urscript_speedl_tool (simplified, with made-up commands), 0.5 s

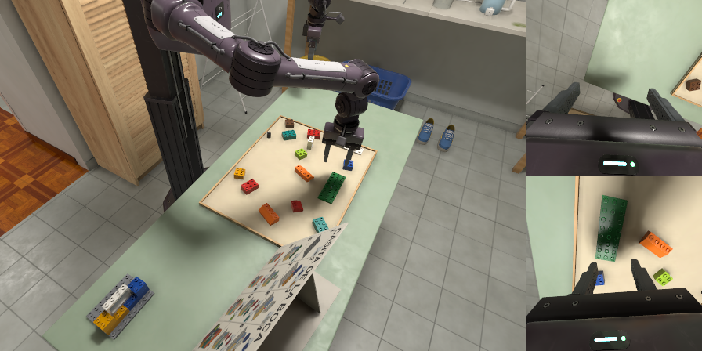R 237 698 710, -1 100 0, -97 -1 24, 54. L 204 618 1229, 0 100 0, -22 0 -97, 110. Base. Camera 795, 1 74 68, 100 -1 0

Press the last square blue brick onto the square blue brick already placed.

right: speedl(in_tool([-0.118, -0.091, 0.057, 0.01, 0.00, -0.02]), a=5)
right: rq_move(131)
left: speedl(in_tool([0.000, -0.002, 0.001, 0.00, 0.00, 0.00]), a=5)
left: rq_move(0)
set_base([0.000, 0.000, 0.000])
